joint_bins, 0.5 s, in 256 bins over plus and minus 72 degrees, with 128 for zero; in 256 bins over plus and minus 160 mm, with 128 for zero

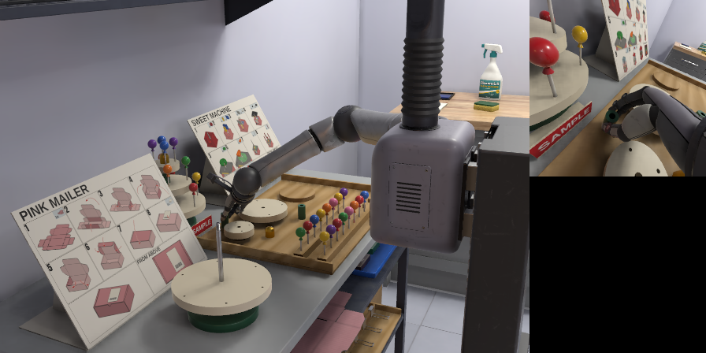R joints 88 45 64 82 40 68 -25, 628 -285 47, 54 7 -84, 13 -99 -1, 16, tips 13 22 104, 20 51 105, 5 52 105, -8 34 55. Torso joints 830. Base. Camera -163 1025 676, 43 -84 -32, -90 -44 -3

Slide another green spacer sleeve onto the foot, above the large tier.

142 139 132 162 128 138 117 1 128 131 127 128 126 128 129 125 127 128 128 126 129 128 128 128
